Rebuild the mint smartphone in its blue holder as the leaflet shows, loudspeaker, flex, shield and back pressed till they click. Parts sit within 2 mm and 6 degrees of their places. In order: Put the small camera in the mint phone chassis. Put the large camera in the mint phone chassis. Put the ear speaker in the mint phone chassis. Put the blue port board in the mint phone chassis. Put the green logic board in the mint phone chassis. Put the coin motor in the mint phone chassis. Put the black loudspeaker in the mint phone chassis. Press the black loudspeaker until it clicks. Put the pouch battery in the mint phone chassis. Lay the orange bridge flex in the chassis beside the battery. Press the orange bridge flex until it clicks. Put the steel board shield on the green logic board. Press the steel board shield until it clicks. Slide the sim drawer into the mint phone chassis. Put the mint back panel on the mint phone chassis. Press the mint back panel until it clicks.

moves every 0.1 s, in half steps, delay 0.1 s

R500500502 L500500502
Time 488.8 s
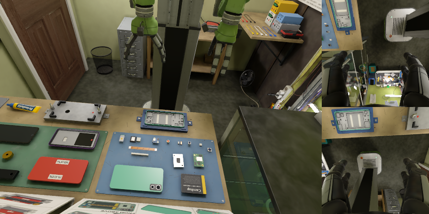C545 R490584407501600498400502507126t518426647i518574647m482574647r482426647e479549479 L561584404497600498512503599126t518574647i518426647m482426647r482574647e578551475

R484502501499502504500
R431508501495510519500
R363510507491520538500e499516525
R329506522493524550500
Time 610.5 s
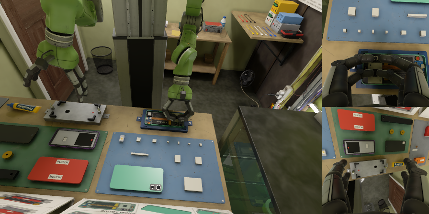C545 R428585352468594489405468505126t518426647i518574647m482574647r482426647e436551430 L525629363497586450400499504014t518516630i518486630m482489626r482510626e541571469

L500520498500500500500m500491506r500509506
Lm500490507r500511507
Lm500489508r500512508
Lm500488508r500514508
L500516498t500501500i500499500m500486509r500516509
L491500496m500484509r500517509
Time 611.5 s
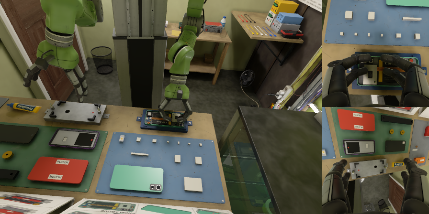C545 R428585352468594489405468505126t518426647i518574647m482574647r482426647e436551430 L520627360497587450400500504018t518517630i518483630m482474635r482528635e543572465

L407484458m500510495r500490495
L405490459
L405496459502500502500
L405500459
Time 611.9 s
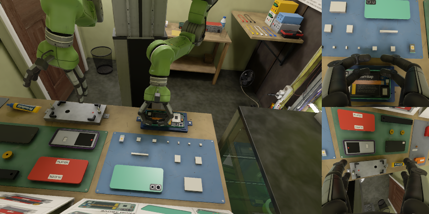C545 R428585352468594490405468505126t518426647i518574647m482574647r482426647e436551430 L498623350498587451400500505019t518518630i518483630m482482631r482518631e539576443

L407504458502502502500
L416508463502502500500
L429512469502502500500
L447516477502502502500
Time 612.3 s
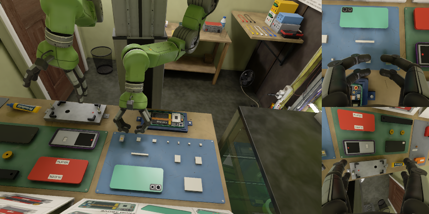C545 R428585351468594490405468505126t518426647i518574647m482574647r482426647e436551430 L480625342498588453400501505019t518517630i518483630m482482631r482518631e528576429

L465518486
L482510493
L496504501
hold
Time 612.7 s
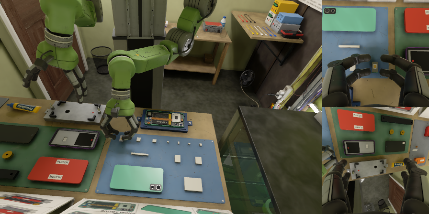C545 R428585351468594490405468505126t518426647i518574647m482574647r482426647e436551430 L473628338497589454400500506019t518517630i518483630m482482631r482518631e525576425

L503500504500500500500
hold
hold
L502508502
L504516501500498500500
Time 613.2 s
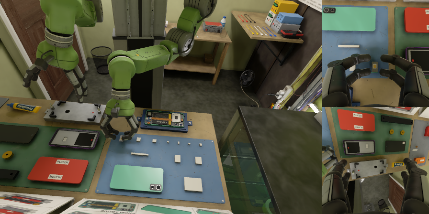C545 R428585351468594490405468505126t518426647i518574647m482574647r482426647e436551430 L473628339497589454400500506019t518517630i518483630m482482631r482518631e525576426

L504516501
L502512502
L500508502
hold
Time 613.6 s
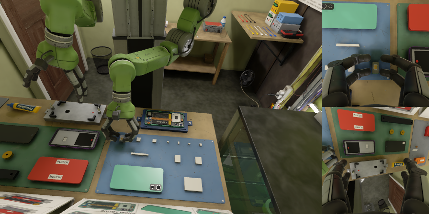C545 R428585351468594490405468505126t518426647i518574647m482574647r482426647e436551430 L474632339498589454400500505019t518517630i518483630m482482631r482518631e525576426

hold
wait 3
L503498504
hold
hold
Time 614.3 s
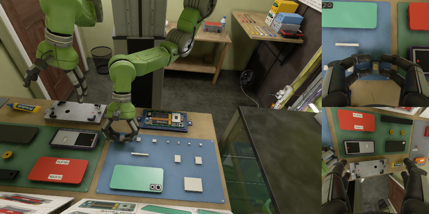C545 R428585351468594490405468505126t518426647i518574647m482574647r482426647e436551430 L474632339498589454400500505019t518517630i518483630m482482631r482518631e525576426

L500500502
hold
Lt500499500i500503500m500503500r500497500
Lt500497500i500505500m500505500r500495500
Lt500497500m500505500r500495500
Lt500496500i500505500m500505500r500495500
Lt500496500i500505500m500505500r500495500
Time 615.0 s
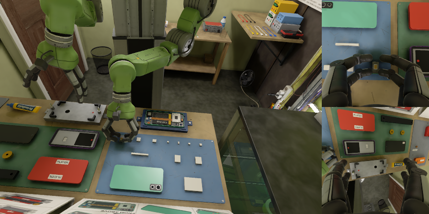C545 R428585351468594490405468505126t518426647i518574647m482574647r482426647e436551430 L474632339498589454400500505011t518515631i518487630m482487631r482513631e525576426

Lt500496500i500505500m500501499r500500499
Lt500496500i500505500r500500499
Lt500496500i500505500
Lt500496500
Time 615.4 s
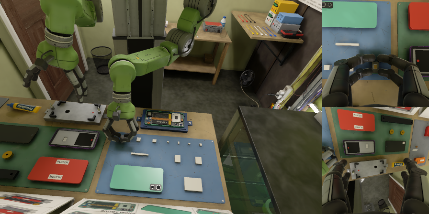C545 R428585351468594490405468505126t518426647i518574647m482574647r482426647e436551430 L474632339498589454400500505002t518510631i518493631m482487631r482513631e525576426

Lt500496500
L500496502t500500499m500501499r500498499
L502490502t500499498i500504497m500504498r500496498
L505482503
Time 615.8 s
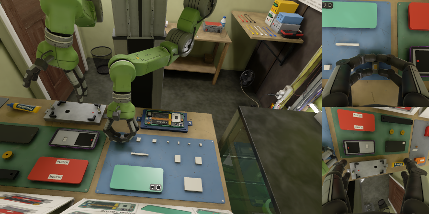C545 R428585351468594490405468505126t518426647i518574647m482574647r482426647e436551430 L474631339498589454400500505000t518508631i518495631m482487631r482513631e525576426

L512478508
L516480511t500499499
L514488508
hold
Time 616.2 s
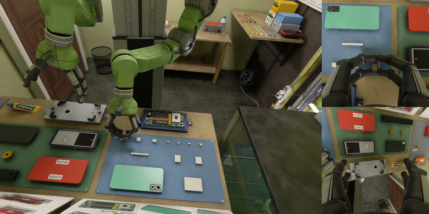C545 R428585351468594490405468505126t518426647i518574647m482574647r482426647e436551430 L476628340498589454400500505000t518508630i518495630m482487631r482513631e527576428

hold
Li500503499
L503498504
L520492519
L541486533
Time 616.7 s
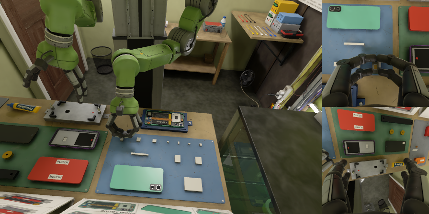C545 R428585351468594490405468505126t518426647i518574647m482574647r482426647e436551430 L478627342498589454400500505000t518508630i518496630m482487631r482513631e529576429

L562486549e550506558
L576488559498502500500e558504572
L586492565e562496582
L588496567e559486587
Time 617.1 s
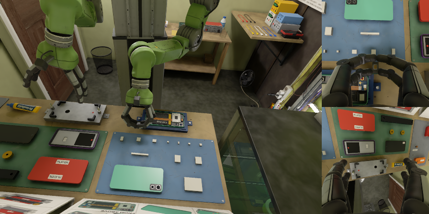C545 R428585351468594490405468505126t518426647i518574647m482574647r482426647e436551430 L493624353497588453400500506000t518508630i518496630m482487631r482513631e540576444

L588500567e554480592
L586504567e546476595
L586508567498500498500e535470599
Re500498500 L585510563e519474602
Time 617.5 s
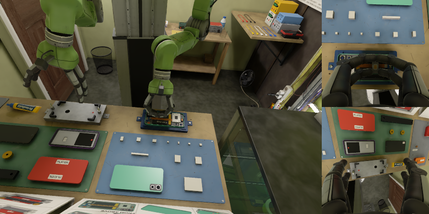C545 R428585352468594490405468505126t518426647i518574647m482574647r482426647e436551430 L511625367497588453400499506000t518508630i518496630m482487631r482513631e550571464

Re500496500 L576512559e500480596
L566516551e481484583
Re500504498 L550520537500502498500t500499499i500502498e473490564
Re500500500 L533520526e474496544
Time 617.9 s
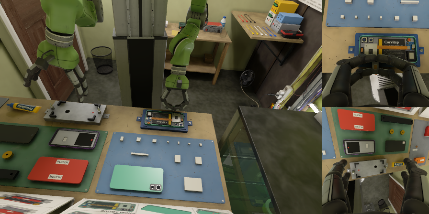C545 R428585352468594489405468505126t518426647i518574647m482574647r482426647e436551430 L525628378496588452400500507000t518508630i518496630m482487631r482514631e547567481

L517512513
Li500502499
hold
hold
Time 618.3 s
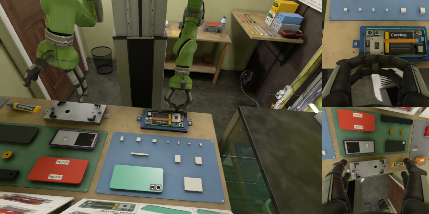C545 R428585352468594490405468505126t518426647i518574647m482574647r482426647e436551430 L527630379497588452400500507000t518509630i518495630m482487631r482514631e545567484

hold
L500500500
L499502496498498500500
L500506490498498502500i500503499
L500506488
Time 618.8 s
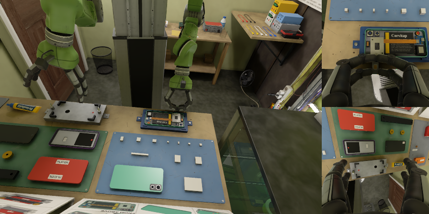C545 R428585352468594489405468505126t518426647i518574647m482574647r482426647e436551430 L527630378496587451400500506000t518509630i518496630m482487631r482514631e545568483

L500504488
L498500490
hold
L500500500i500502498
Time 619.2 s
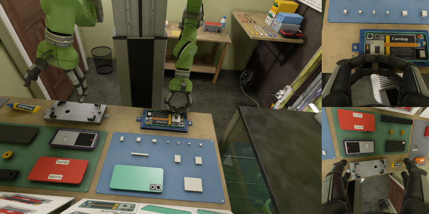C545 R428585352468594489405468505126t518426647i518574647m482574647r482426647e436551430 L527631376496587452400499506000t518509630i518496630m482487631r482514631e544569482

hold
Li500502499
hold
hold
L500500498
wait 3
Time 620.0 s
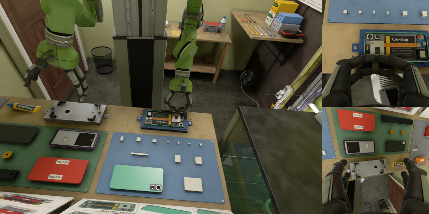C545 R428585352468594489405468505126t518426647i518574647m482574647r482426647e436551430 L527631376496587452400499506000t518509630i518496630m482487631r482514631e544569482

L500500500500498500500
L500498500502498500500
L499498496
L499498494
L499500496
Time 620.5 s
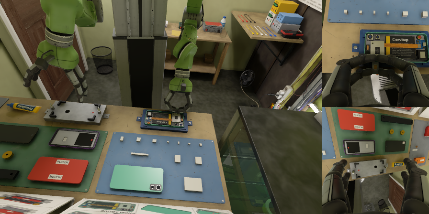C545 R428585352468594489405468505126t518426647i518574647m482574647r482426647e436551430 L527631376497588452400499506000t518509630i518496630m482487631r482514631e544569481

hold
L500500498
hold
hold
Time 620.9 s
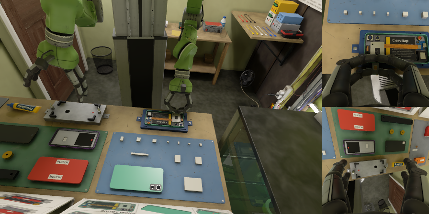C545 R428585352468594489405468505126t518426647i518574647m482574647r482426647e436551430 L527631375497588452400499506000t518509630i518496630m482487631r482514631e544570480

hold
L500498502
L501496504
hold
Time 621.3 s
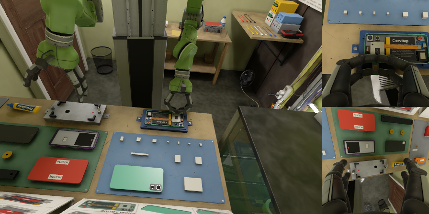C545 R428585352468594489405468505126t518426647i518574647m482574647r482426647e436551430 L527630376497588452400499506000t518509630i518496630m482487631r482514631e544569481

hold
hold
L500502500502502500500
L500502498
L499500494502500500500
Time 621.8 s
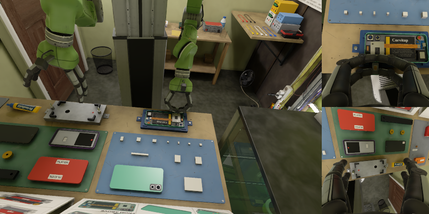C545 R428585352468594489405468505126t518426647i518574647m482574647r482426647e436551430 L527630376497588453400499506000t518509630i518496630m482487631r482513631e543569480

L499500492
hold
hold
hold
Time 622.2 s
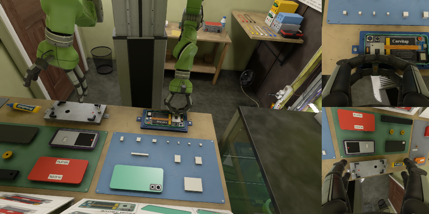C545 R428585352468594489405468505126t518426647i518574647m482574647r482426647e436551430 L527631375497588454400500506000t518509630i518496630m482487631r482514631e543570479

hold
hold
L500500502
L501502504502500500500
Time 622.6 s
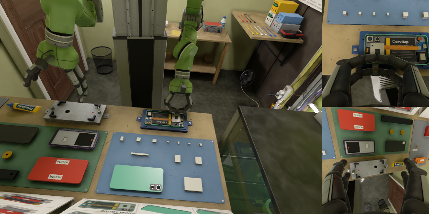C545 R428585352468594489405468505126t518426647i518574647m482574647r482426647e436551430 L527631375497588453400499506000t518509630i518496630m482487631r482513631e543570479

hold
hold
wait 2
L500500498502500500500
L499500494
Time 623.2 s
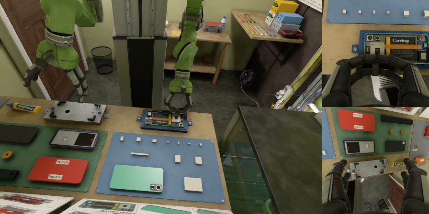C545 R428585352468594489405468505126t518426647i518574647m482574647r482426647e436551430 L527631375497589455400500506000t518509630i518496630m482487631r482513631e543570479

L499500492
hold
hold
L500500500
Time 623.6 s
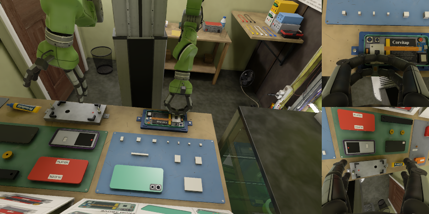C545 R428585352468594490405468505126t518426647i518574647m482574647r482426647e436551430 L527631374497589455400500506000t518509630i518496630m482487631r482513631e543571477

hold
hold
L501500496
L500500492
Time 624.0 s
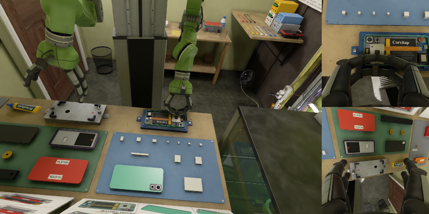C545 R428585352468594489405468505126t518426647i518574647m482574647r482426647e436551430 L527631374497589455400500506000t518509630i518496630m482487631r482513631e543571477

hold
hold
L500500498
hold
hold
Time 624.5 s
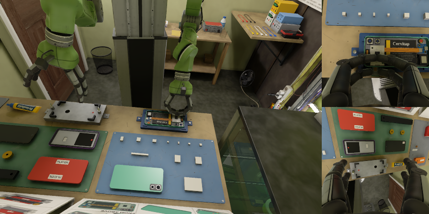C545 R428585352468594489405468505126t518426647i518574647m482574647r482426647e436551430 L527631373497589455400500506000t518509630i518496630m482487630r482514631e542571476

Lt500501500i500499499m500502499r500498498
Lt500505500i500492500m500498500r500501499
Lt500508501i500488501m500496500r500503500
Li500489501m500495501r500504501
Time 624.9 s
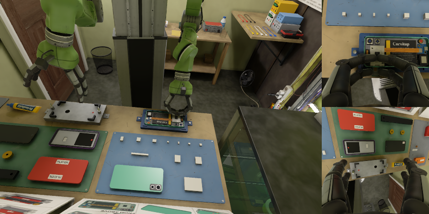C545 R428585352468594489405468505126t518426647i518574647m482574647r482426647e436551430 L527631373497589455400500506001t518510630i518494630m482487630r482514630e542572476

Lm500495501r500503500
Lm500495501
hold
L500500502m500496502
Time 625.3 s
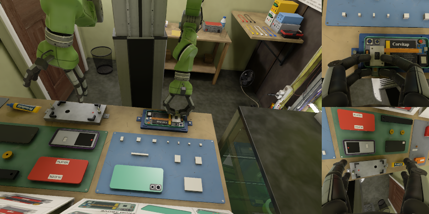C545 R428585352468594489405468505126t518426647i518574647m482574647r482426647e436551430 L527631373497589455400500506018t518517631i518483631m482483630r482517630e542572476

L500502512508500500500
L501502526516500499500
L503502538524498498500m500501500
L503502546528498499500
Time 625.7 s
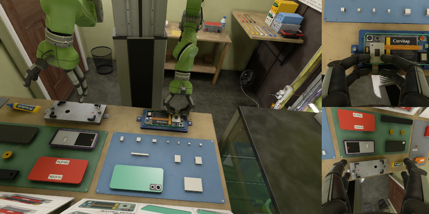C545 R428585352468594490405468505126t518426647i518574647m482574647r482426647e436551430 L527631377498592462400500506019t518517631i518483631m482480631r482517630e542571476

L503502548530500498500m500502500
L502504544528500499500
L502512530520500498500m500501500
L501518516512500500500
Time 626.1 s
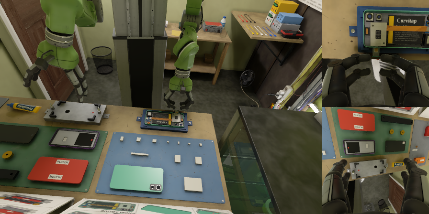C545 R428585352468594489405468505126t518426647i518574647m482574647r482426647e436551430 L528632386499598479400500505019t518517631i518483631m482482631r482517630e542571474

hold
hold
L500500500
hold
